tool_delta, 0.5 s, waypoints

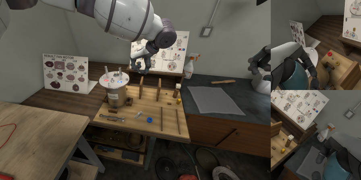R 472 210 328, -1 100 0, -1 0 100, 11, tips 24 36 133, 26 80 136, 9 54 93. L 24 309 529, 0 100 0, 86 0 -51, 1, tips 24 -42 132, 27 -70 135, 9 -56 78. Base. Head 11 40. Camera 581, 0 64 77, 100 0 0

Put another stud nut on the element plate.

R500500500500500500501t500500500m500500499 L502460479500500569499t501494498i501507496m500500500
